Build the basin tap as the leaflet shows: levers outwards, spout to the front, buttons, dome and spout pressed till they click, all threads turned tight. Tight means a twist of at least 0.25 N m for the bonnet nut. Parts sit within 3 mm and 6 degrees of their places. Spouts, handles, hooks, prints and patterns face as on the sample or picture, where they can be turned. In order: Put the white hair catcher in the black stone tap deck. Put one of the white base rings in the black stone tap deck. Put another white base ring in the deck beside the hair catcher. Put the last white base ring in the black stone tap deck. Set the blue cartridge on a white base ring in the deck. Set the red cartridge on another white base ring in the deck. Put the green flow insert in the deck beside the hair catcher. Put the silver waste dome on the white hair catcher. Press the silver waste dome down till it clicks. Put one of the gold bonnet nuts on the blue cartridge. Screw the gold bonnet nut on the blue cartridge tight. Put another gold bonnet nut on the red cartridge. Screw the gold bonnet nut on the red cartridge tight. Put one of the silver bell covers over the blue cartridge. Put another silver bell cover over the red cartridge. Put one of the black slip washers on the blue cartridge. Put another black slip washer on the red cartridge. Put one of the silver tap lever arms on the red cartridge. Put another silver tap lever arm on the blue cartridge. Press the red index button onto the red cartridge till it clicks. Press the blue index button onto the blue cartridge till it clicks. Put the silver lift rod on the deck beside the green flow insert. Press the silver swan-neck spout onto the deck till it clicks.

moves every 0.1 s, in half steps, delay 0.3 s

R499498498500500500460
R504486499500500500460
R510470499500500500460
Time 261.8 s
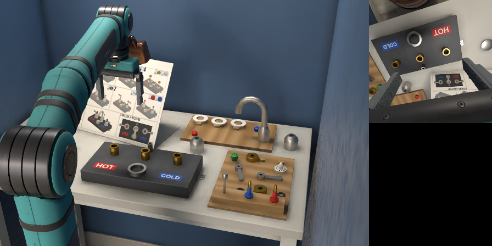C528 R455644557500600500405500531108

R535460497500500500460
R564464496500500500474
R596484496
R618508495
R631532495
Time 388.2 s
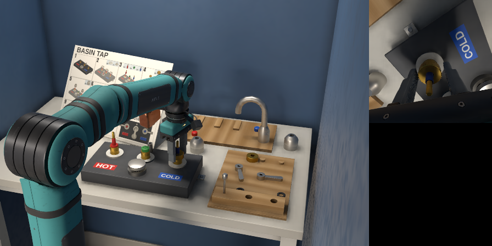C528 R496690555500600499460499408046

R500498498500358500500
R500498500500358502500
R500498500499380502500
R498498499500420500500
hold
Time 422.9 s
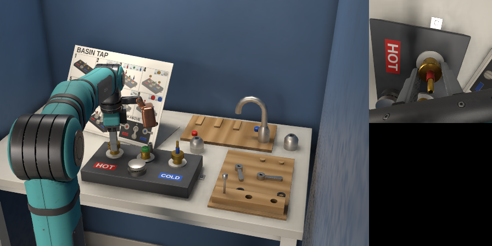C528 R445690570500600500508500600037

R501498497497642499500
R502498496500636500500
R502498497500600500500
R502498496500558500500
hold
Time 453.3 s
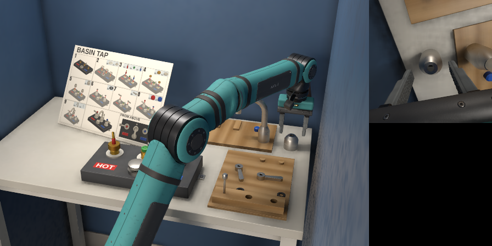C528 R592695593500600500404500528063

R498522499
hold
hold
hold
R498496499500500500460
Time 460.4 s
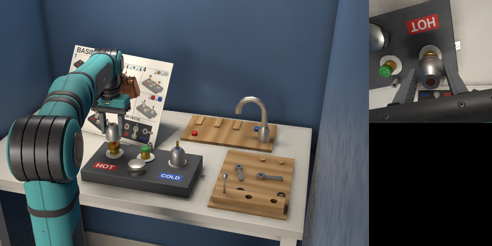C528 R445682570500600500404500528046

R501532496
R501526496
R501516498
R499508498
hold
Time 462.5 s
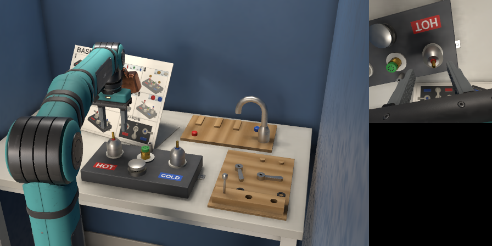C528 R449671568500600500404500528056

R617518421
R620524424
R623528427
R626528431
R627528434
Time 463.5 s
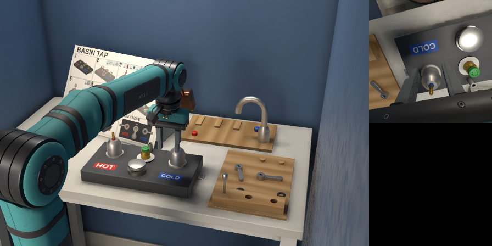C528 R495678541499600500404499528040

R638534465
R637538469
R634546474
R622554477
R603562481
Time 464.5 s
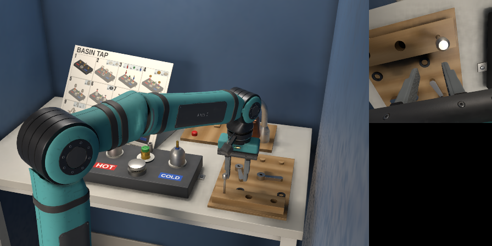C528 R541696530499600500404499528040

R499502498
hold
hold
hold
hold
R496498501
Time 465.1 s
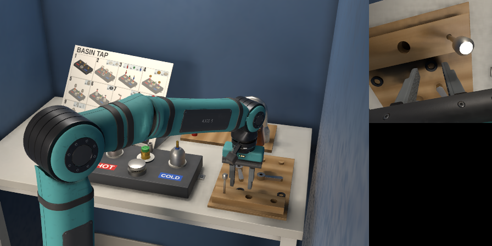C528 R542700530500600500404500528040

hold
hold
R496496499
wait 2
R498508499
R498518499
R498526499
R498524499
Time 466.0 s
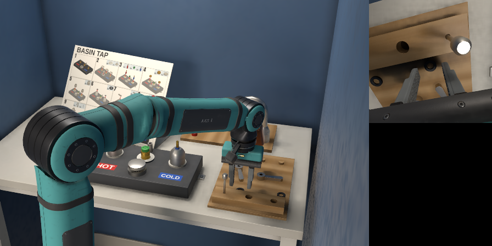C528 R542700530500600500404500528040

hold
hold
hold
R498498499500500500477
hold
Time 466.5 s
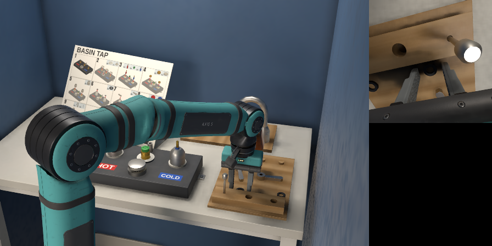C528 R542704530500600500404500528040

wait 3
R498498499500500500493
hold
hold
R496478499
R488458503
R469432515
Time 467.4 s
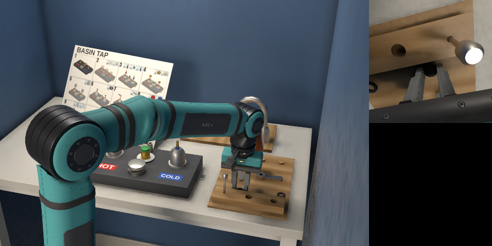C528 R541704530499600500404499528023

R446418528
R424410540
R410408549
R402412551
R399418554
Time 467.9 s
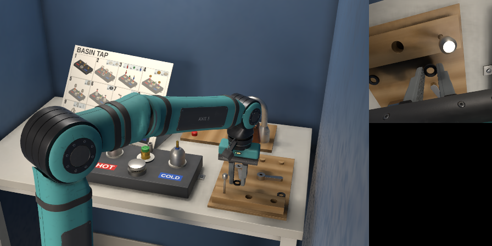C528 R537695532500600500404500528023

R397422554
R395424555
R393430555
R393438555
R401458553
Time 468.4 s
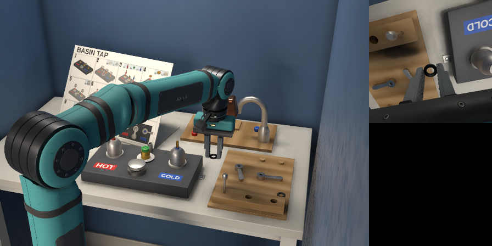C528 R518679543500600500404500528023

R411480546
R437506533
R460524520
R481524507
hold
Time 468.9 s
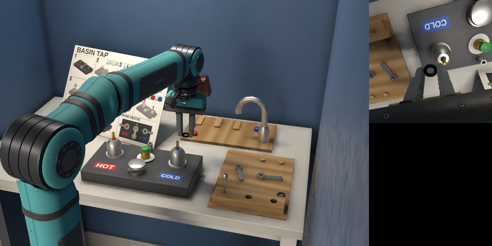C528 R498670554500600500404500528023

hold
hold
hold
hold
hold
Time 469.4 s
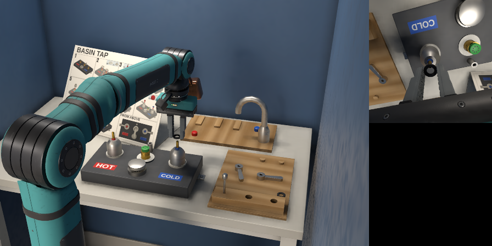C528 R495673555499600500404500528023

hold
R501498498
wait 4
R498508501
R498520501
R498528501
R498530499
R499532498
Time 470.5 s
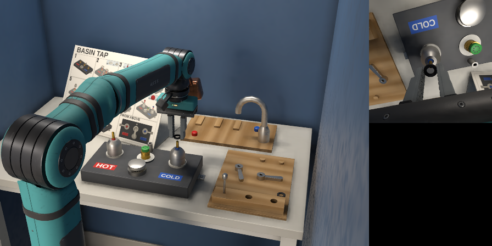C528 R496674555499600500404500528023

R499534498
R499532498
R499526498
hold
R499506498
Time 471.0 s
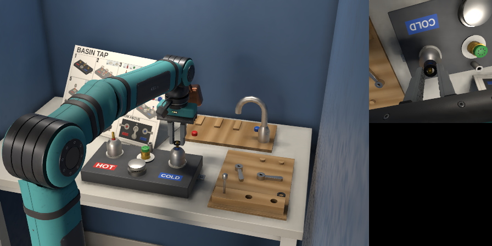C528 R496681555499600500404500528023

hold
hold
R498500499500500500511
hold
hold
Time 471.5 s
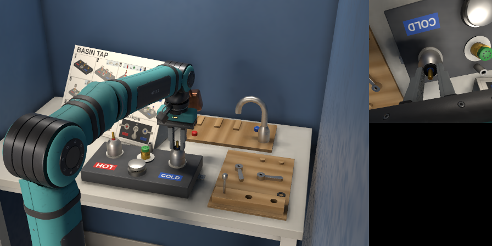C528 R496683555500600500404500528023

R499498498
R499486498
R499466498
R501444498
R505428496
R522432490
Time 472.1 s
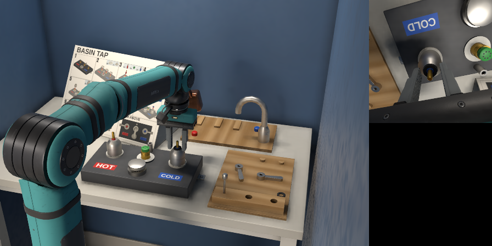C528 R496682555499600500404500528034

R550450477
R581478462500500500507
R605502453
R620522447
R624534446
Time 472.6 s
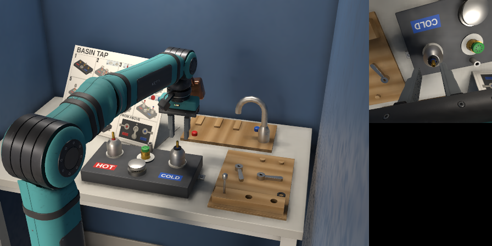C528 R502671553499600500404499528040

R626540445
R626542445
R626544445
R626544445
R624546446
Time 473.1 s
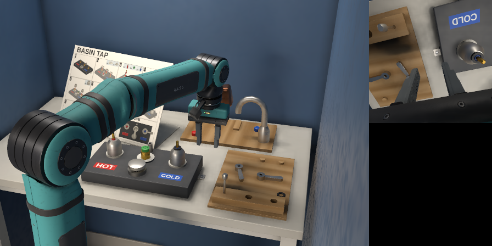C528 R525677543499600500404499528041

R624544446
R624548446
R622550446
R612554449
R597552455
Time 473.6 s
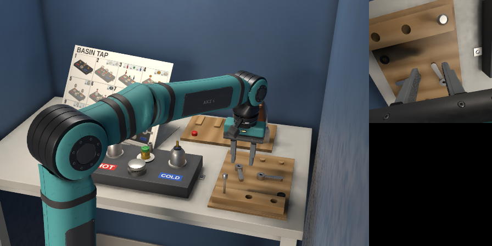C528 R548686534499600500404499528041

R576550466
R552544477
R531534485
R514520492
hold
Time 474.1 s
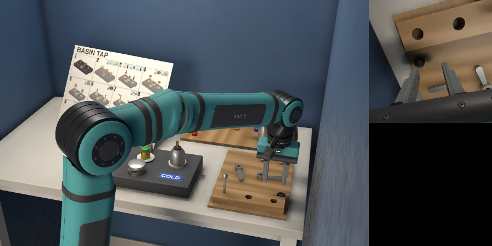C528 R569697525499600500404499528041

hold
hold
hold
hold
hold
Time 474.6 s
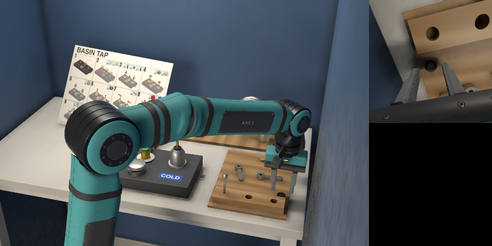C528 R571700524499600500404499528041

R496496499
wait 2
R496508499
R496518499
R498524501
R498522501
R498514499
R498506499
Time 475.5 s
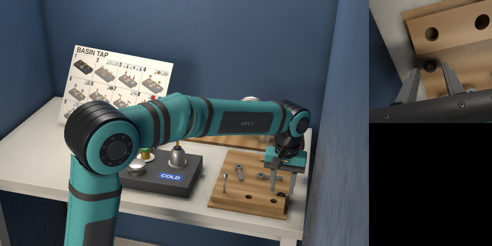C528 R570702524499600500404499528041

hold
hold
R498498499500500500477
hold
hold
hold
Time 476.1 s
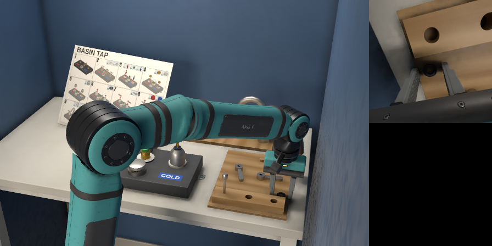C528 R571704524499600500404499528041

hold
R498498499500500500493
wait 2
R492478500
R480460504
R449440510
R418436517
R388438522
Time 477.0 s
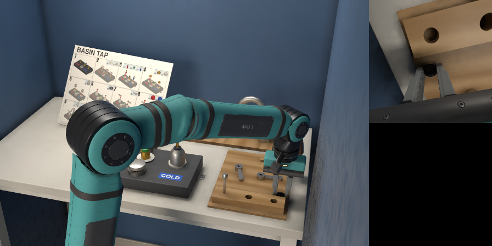C528 R569701524499600500404499528023

R369446521
R361456523
R357462524
R358466528
R357466530
